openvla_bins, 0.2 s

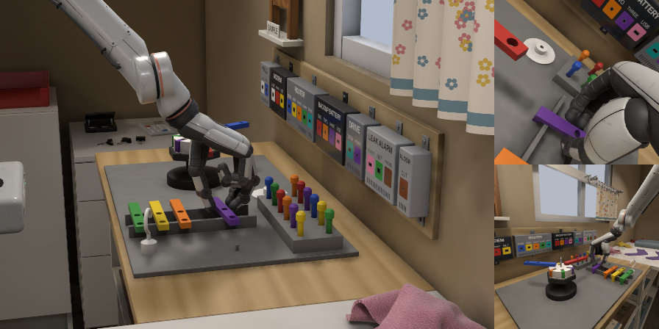R -51 71 1625, 0 96 28, 94 -9 32, 23, tips 21 44 176, 34 89 178, 9 89 178, -14 57 94, -30 55 85. Base. Camera 583, 0 -96 -28

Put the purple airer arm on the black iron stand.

128 133 129 128 128 128 44 128 128 128 128 128 128 128 128 128 128 128 128 128 128 128 128 128 128
